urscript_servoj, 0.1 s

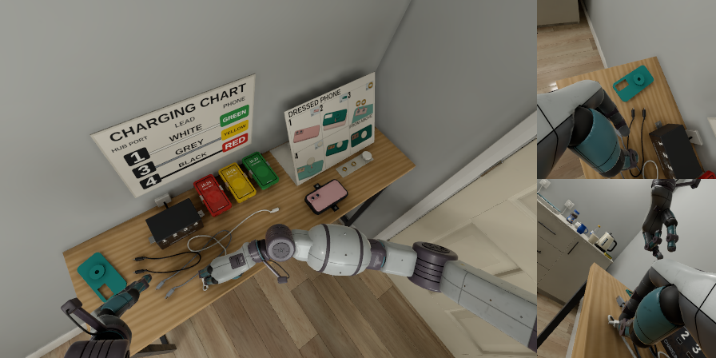R joints 48 15 -56 83 79 -32 -52, 676 229 32, 26 50 -83, 15 83 54, 0, tips 22 49 152, 26 61 153, 9 54 86. L joints 74 71 -72 105 68 -55 135, 725 375 191, 45 -69 -57, -23 -70 67, 12, tips 21 -35 153, 23 -81 155, 9 -54 92. Torso joints 550. Base. Camera 481 244 926, 36 -36 -86, -58 -81 9
servoj([0.8423, 0.2600, -0.9692, 1.4538, 1.3735, -0.5670, -0.9097]) # right
rq_move(255) # right
set_thumb([0.022, 0.049, 0.152]) # right
set_index([0.026, 0.061, 0.153]) # right
set_middle([0.009, 0.054, 0.086]) # right
servoj([1.2853, 1.2355, -1.2547, 1.8277, 1.1865, -0.9674, 2.3570]) # left
rq_move(229) # left
set_thumb([0.021, -0.035, 0.153]) # left
set_index([0.023, -0.081, 0.155]) # left
set_middle([0.009, -0.054, 0.092]) # left
set_torso([0.550])
set_base([0.000, 0.000, 0.0000])

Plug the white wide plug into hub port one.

servoj([0.8431, 0.2604, -0.9692, 1.4555, 1.3717, -0.5677, -0.9067]) # right
set_thumb([0.022, 0.051, 0.151]) # right
set_index([0.025, 0.060, 0.153]) # right
set_middle([0.009, 0.055, 0.084]) # right
rq_move(230) # left
set_thumb([0.022, -0.034, 0.153]) # left
set_index([0.022, -0.081, 0.155]) # left
set_base([0.000, 0.000, 0.0001])
